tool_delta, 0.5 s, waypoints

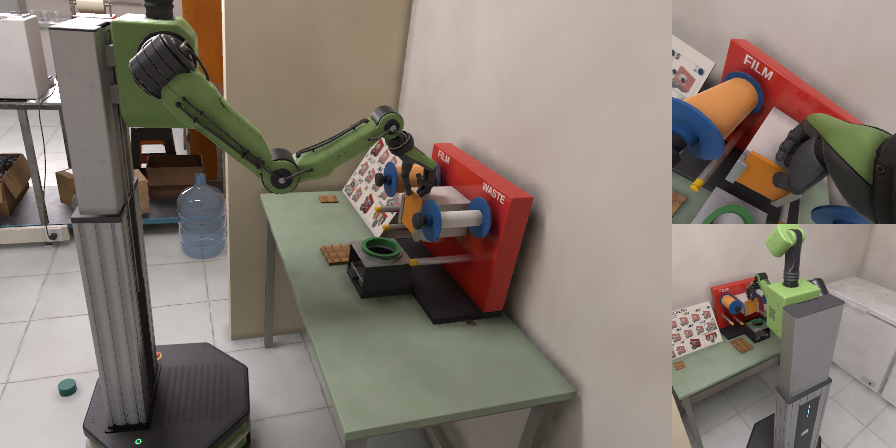R 251 489 1218, 3 100 3, 97 -4 24, 16, tips 15 31 124, 23 62 125, 6 63 126, -10 40 65. Base. Camera 775, 3 44 90, 100 -8 0

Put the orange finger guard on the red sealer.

R499503442500500500501t500500500i500500500m500500500r500500501 B500500500
